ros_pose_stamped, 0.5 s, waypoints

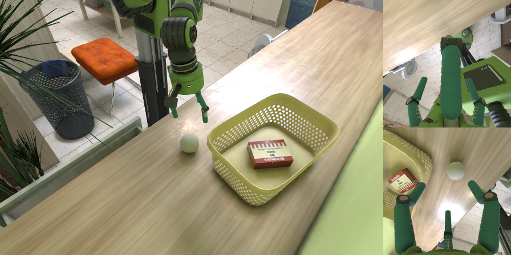R 490 -335 1077, 15 8 -99, -62 -77 -16, 90. L 346 76 1343, 0 0 -100, 0 -100 0, 102. Camera 807 -702 1533, -45 51 -73, 74 67 2
right_pose: {position: {x: 0.4901, y: -0.3346, z: 1.0769}, orientation: {x: -0.940, y: 0.331, z: -0.055, w: 0.064}}
right_gripper: {position: 0.0903}
left_pose: {position: {x: 0.3458, y: 0.0761, z: 1.3428}, orientation: {x: -1.000, y: 0.001, z: -0.001, w: 0.000}}
left_gripper: {position: 0.1020}

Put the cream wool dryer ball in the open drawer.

right_pose: {position: {x: 0.4780, y: -0.3423, z: 1.0063}, orientation: {x: -0.913, y: 0.405, z: -0.037, w: 0.019}}
left_pose: {position: {x: 0.3454, y: 0.0761, z: 1.3428}, orientation: {x: -1.000, y: 0.001, z: -0.001, w: 0.000}}
